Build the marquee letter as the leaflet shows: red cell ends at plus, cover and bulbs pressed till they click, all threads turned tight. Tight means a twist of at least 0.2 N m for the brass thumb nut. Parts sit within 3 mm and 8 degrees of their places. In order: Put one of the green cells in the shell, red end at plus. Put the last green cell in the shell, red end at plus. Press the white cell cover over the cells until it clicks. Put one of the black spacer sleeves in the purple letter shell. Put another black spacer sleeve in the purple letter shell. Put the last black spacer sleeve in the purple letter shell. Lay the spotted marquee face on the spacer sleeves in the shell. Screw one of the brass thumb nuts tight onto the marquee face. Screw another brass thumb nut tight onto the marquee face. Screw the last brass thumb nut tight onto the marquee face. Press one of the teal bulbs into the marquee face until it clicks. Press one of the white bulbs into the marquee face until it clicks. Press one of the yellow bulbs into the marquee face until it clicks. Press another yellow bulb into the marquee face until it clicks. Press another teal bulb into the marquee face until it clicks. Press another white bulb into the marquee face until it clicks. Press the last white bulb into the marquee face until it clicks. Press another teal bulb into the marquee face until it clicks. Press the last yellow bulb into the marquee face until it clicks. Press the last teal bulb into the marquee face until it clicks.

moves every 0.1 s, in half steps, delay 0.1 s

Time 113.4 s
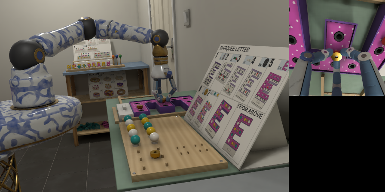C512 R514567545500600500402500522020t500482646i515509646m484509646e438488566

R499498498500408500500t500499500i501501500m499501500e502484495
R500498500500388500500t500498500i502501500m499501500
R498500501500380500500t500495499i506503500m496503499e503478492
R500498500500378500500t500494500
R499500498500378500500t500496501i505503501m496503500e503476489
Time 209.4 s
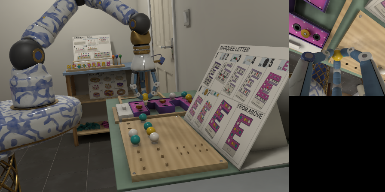C512 R497553507500600500513500401019t500484645i516509645m484510646e437454547

R536502616
R539504617
R540510619
R537518614
R532526603e508546528
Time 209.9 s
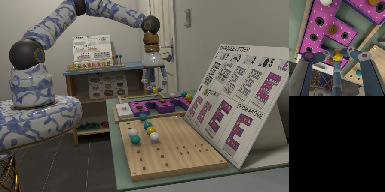C512 R507554538500600499513499401019t500484645i516509645m484510646e433463557

R530528586
R521524561
R514514535
R506506515t500513493i483491490m517488489
R504502503t500510495i487493493m513490492
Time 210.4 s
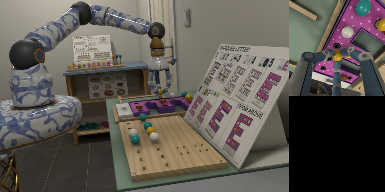C512 R512560555500600500513500401019t500484645i516509645m484510646e435473562

Rt500511495
Ri486493493m514490492
R500500500t500512494i486492492m515490491
R500502500
R500508500
R500514500
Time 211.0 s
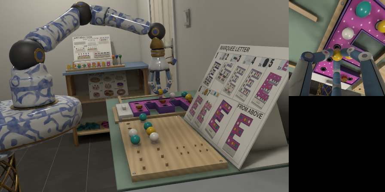C512 R512560556500600500513500401020t500483646i516509645m484509646e435473562

R500518500
R500520500
R498522501
R500522500t500513494i485492492m516489490
R500520500
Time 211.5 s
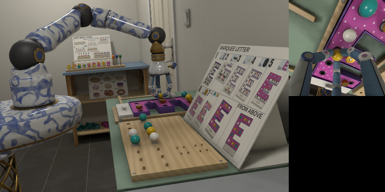C512 R512565556500600500513500401020t500483646i516509645m484509646e436475562

R500518500t500516493i482490490m519488488
Rt500519490i478487486m523487486
Rt500521489i476486484m525486484
hold
Rt500516492i481489489m520489489
R500508500t500505498i493496497m507496497
R500500500t500499500i501500500m499500500
Rt500499500i501500500m499500500
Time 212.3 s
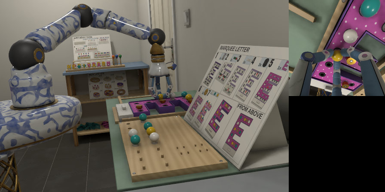C512 R512566556500600501513501401020t500483645i516509645m484509645e436475562

R502500499t500498500i501501500m499501500
R502490499t500498500i502501500m499501500
R500478496m499501500e496494500
R493462483t500497500i502501500m498501500e489482497
R489452465t500496500i503502500
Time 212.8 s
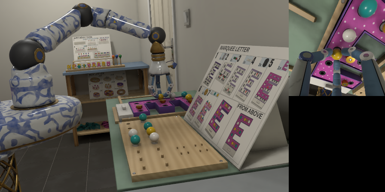C512 R512564555500600500513500401026t500480646i518510645m481511645e436474562

R482456440t500496501i503502501m498501501
R474470416t500497501m498501501
R469486399i502501501m498501501
R465496385e503468476
R464500381t500499500e511474474
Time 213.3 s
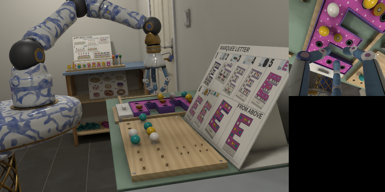C512 R507555538501600501513501401033t500475647i521512646m479512646e433464557

R464502379m499501500e515474469
R464510379
R465518385
R467526395
R473528410
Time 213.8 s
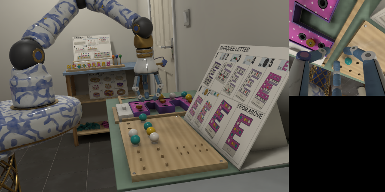C512 R498557507500600501513501401035t500474647i522513646m477513646e438457548

R481522438
R488514464e518508491
R493506483e507508501
Re502504504
hold
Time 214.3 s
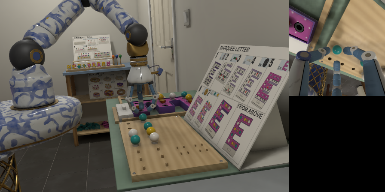C512 R493562493500600501513501401036t500474647i522513646m477513646e445457542

hold
hold
hold
R500508500
R500518500
R500522500
